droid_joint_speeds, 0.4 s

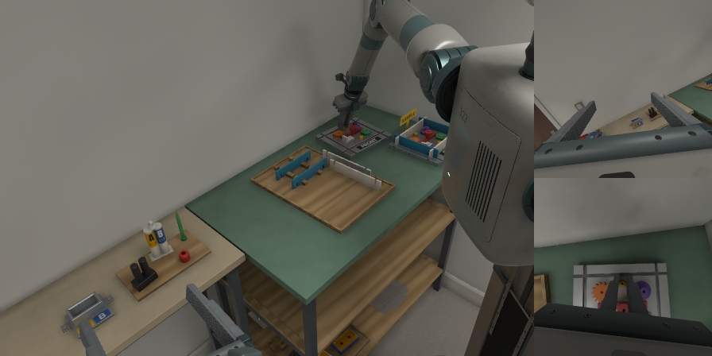R joints -1 98 -82 69 0 10 -22, 147 -945 43, 12 -32 -94, -93 -37 1, 17. L joints 29 36 2 114 -90 62 -44, 651 224 469, 57 -82 -7, -79 -53 -30, 128. Torso joints 881. Base. Camera 473 556 901, 1 -81 -59, -99 6 -9

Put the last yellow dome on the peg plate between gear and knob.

[-0.01, 0.00, 0.01, 0.00, -0.01, 0.00, 0.01, 0.79, 0.00, 0.00, 0.00, 0.00, 0.00, 0.00, 0.00, 0.00, 0.000, 0.000, 0.000, 0.000]
